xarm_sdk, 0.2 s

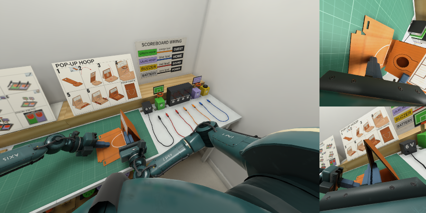R 449 20 93, 99 17 0, 16 -97 -20, 2. L 475 135 18, 13 -71 -70, 13 -69 72, 0. Base. Camera 107 -29 545, 70 -26 -66, -34 -94 0
right.set_servo_cartesian([449.3, 19.8, 93.4, -91.0, -78.6, -79.3])
right.set_gripper_position(16)
left.set_servo_cartesian([475.4, 135.2, 17.5, 134.2, 0.1, 10.4])
left.set_gripper_position(0)
base.move(0.0, 0.0, 0.0)

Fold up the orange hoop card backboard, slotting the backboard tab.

right.set_servo_cartesian([450.6, 20.3, 93.4, -92.9, -78.4, -78.0])
right.set_gripper_position(7)
left.set_servo_cartesian([474.3, 135.7, 12.0, 134.7, 0.4, 10.2])
left.set_gripper_position(5)
base.move(-0.1, 0.2, 0.0)
